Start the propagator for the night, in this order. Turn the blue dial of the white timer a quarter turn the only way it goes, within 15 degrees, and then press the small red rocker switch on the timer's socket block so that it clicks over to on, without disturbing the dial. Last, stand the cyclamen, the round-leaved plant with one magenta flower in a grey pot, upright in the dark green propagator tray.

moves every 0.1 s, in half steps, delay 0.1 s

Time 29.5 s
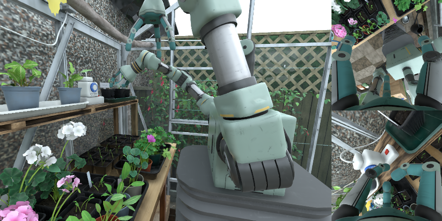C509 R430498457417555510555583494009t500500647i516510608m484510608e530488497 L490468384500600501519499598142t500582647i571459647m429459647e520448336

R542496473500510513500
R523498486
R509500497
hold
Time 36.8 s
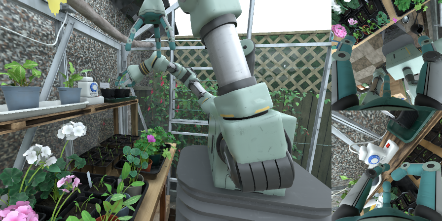C509 R438497450413547517546588491010t500500647i517510608m484509609e534483496 L490468384500600501519499598142t500582647i571459647m429459647e520448336

Rt500441506i540523538m459523538
Rt500436498i549528527m451528527
Rt500456494i536521510m464521510
Rt500473492i520511499m480512499
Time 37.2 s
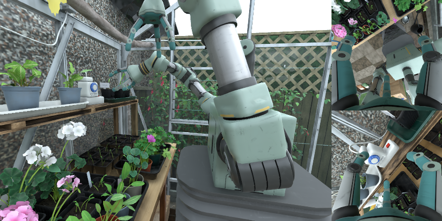C509 R438497450413547517546588491116t500436653i558533648m442533649e534483496 L490468384500600501519499598142t500582647i571459647m429459647e520448336

Ri508505498m492505498
hold
hold
Re480504492
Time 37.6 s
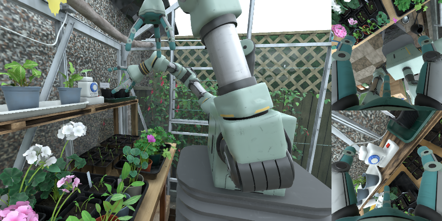C509 R438497450413547517546588491142t500419647i571541646m429541647e534483496 L490468384500600501519499598142t500582647i571459647m429459647e520448336

Re468520496
Re456532499
Re454536501
Re452538498
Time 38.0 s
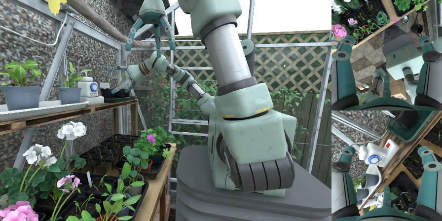C509 R438497450413547517546588491142t500418646i571541646m429541647e531487497 L490468384500600501519499598142t500582647i571459647m429459647e520449337

Re451538496
Re450538491
R506504500t500506500i495497500m504497500e453534488 L501498498
R513520491500502500500t500513500i489494500m510494500e464520487 L493500481
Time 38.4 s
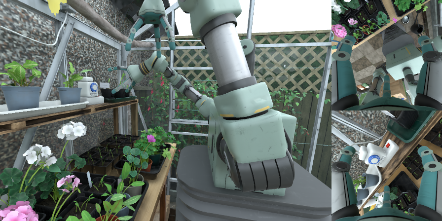C509 R438497450413547517546588491142t500418646i571541646m429541647e524495499 L490468384500600501519499598142t500582647i571459647m429459647e520448336

R523540480499504498500t500512500i489494500m510494500 L481502459
R536564465499506496500t500510500i490494500m510495500 L467502429
R546582451498508493500t500506500i490494500m510495500 L457506408
R554590439498510491500t500505500i490494500m510494500 L451506393
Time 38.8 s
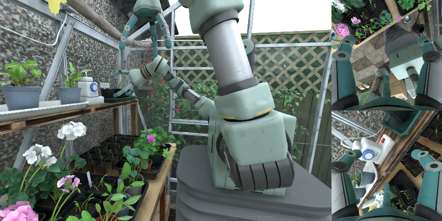C509 R442504446414548518547587489119t500433647i558534647m441534647e521498498 L486469376500600501519499598142t500582647i571459647m429459647e518448330

R558590432497512491500t500504500i490494500m509494500 L448508388
R564582425497512489500t500506500i490494500m509494500 L448508388
R568574420495512488500t500507500i490494500m510494500 L448510388
R570562413496514486500t500509500i490494500m510495500 L449510393
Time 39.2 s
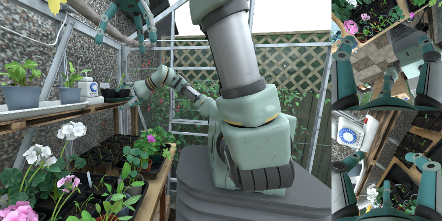C509 R452519434419553523551585485097t500439647i546527647m453527647e518492492 L476470356500600501519499598142t500582647i571459647m429459647e516449316

R572552409494516486500t500509500i490494500m510494500 L453508400
R573540405494516486500t500509500i490494500m510494500 L462506418
R575532404492518485500t500508500i490494500m510494500 L474504440
R576526402492516485500t500510500i489494500m511494500 L488502469
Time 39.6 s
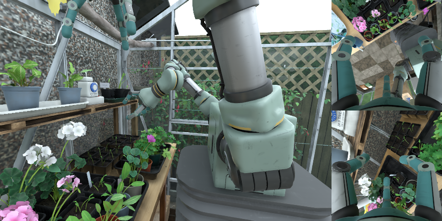C509 R464528417425560528556580478072t500450647i534520647m464520647e514476474 L468472339500600501519499598142t500582647i571459647m429459647e516450307

R574526399492516485500t500512500i489494500m511494500e496434340
R573526399493516483500t500512500i489494500m511494500e500450341
R572532401493516483500t500513500i495497500m510494500e501462344
R570544406492516485500t500513500i495497500m505497500e500478349
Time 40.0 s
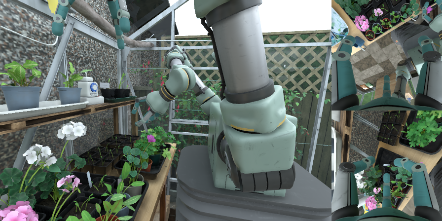C509 R477533400434568533560574469044t500463647i522513647m476514647e514464449 L467472336500600501519499598142t500582647i571459647m429459647e516450306

R564562413493512488500t500513500m504498500
R553586430495508488500t500504499i493496498m506496498 L501500502
R540604450495506490500t500510495i484490492m516491492
R526618470496502493500t500504499i496498498m504498498e445558400
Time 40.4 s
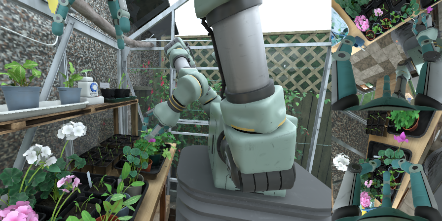C509 R487544385442573535563568462027t500476646i517510646m483510646e513461427 L467472336500600501519499598142t500582647i571459647m429459647e516450306

R517624484495500494500t500510497i492495496m508495496e432576413
R511624493t500498503i509505504m491505504e432586421
R510616495497498497500t500498502e443586426
R509596497e451580441
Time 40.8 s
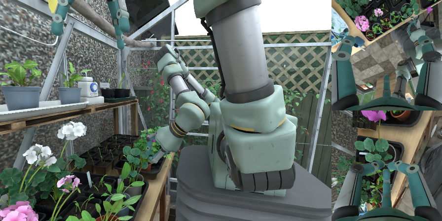C509 R490566382445576534565565460015t500482645i512507644m488507644e503472413 L466472336500600501519499598142t500582647i571459647m429459647e515450306

R507570498e458572458
R504540499e472548475
hold
hold
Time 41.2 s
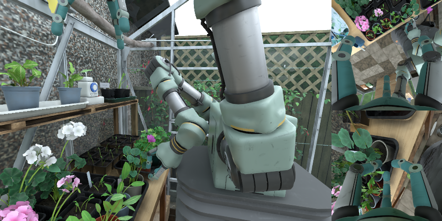C509 R490577381445576533565564461026t500479647i518510646m482510646e495484406 L466472336500600501519499598142t500582647i571459647m429459647e516450306

hold
R503500503
hold
L503500503
R501502502 L505500506
hold
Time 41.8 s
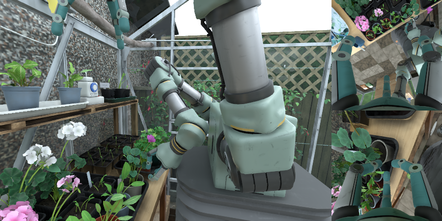C509 R491577381445576533565564460026t500479647i518510646m482510646e495485406 L467472336500600501519499598142t500582647i571459647m429459647e516450306

hold
hold
R502520501500498500500e487530481
R501540498501496502500e472556475
R489556501503492505500e462580474
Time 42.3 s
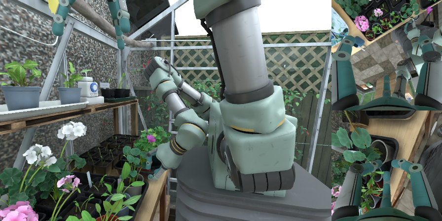C509 R490578381445576533566564461026t500479647i518510646m482510646e494486406 L467472337500600501519499598142t500582647i571459647m429459647e516450306

R477560506503490509500e460588481 L503500503
R464552510505486510500
R459542513505486510500
R464532514504488507500e482546505
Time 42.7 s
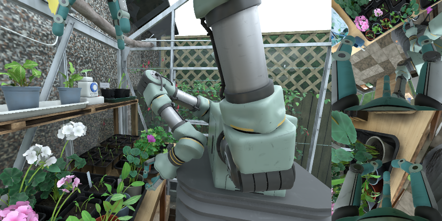C509 R487587381440574532565568466026t500479647i518510646m482510646e487499405 L467472337500600501519499598142t500582647i571459647m429459647e516450306

R474530511e481546509
R484530510e481550509
R489528509499498502500e484548506
R494520506e489534501
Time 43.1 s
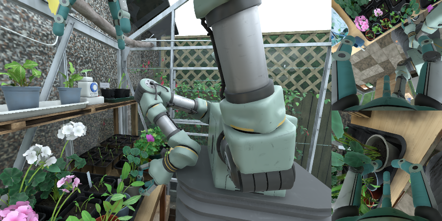C509 R481593383436571530565570470026t500479647i518510646m482510646e483507408 L467472337500600501519499598142t500582647i571459647m429459647e516450306

hold
hold
hold
Ri496498500m504498500
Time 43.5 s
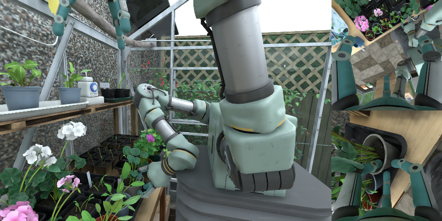C509 R480595383436571530564571471026t500479647i518510646m482510646e482511409 L467472337500600501519499598142t500582647i571459647m429459647e516450306

hold
Rm504498500
Ri496498500m504498500
Ri496498500m504498500
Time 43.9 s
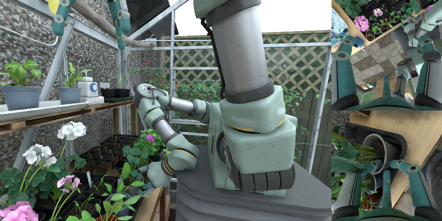C509 R480595383436571529564571471021t500479647i515509646m485508647e482511409 L467472337500600501519499598142t500582647i571459647m429459647e516450306

Ri496498500m504497500
Ri496498500m504497500
Ri496498500m505497500
Ri496497500m505498500
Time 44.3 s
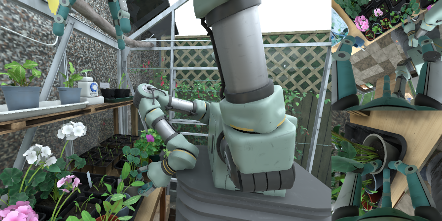C509 R480595383436571529564571471015t500479647i511507647m490506647e482511409 L467472337500600501519499598142t500582647i571459647m429459647e516450306

Ri496497500m503499500
Ri496497500m500500499
Rm501499500
Rt500507497i492495495m509495495
Rt500508497i492495494m511494495
